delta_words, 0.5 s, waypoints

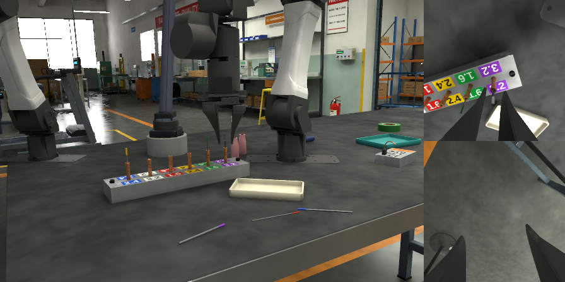R -468 85 548, -4 100 -2, 98 4 -17, 75. L 22 134 684, -1 100 -6, 100 0 -5, 20. Camera 208, -1 20 98, 100 3 0

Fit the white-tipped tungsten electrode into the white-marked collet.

R right 0 L near 1 tipaway 0 close 20
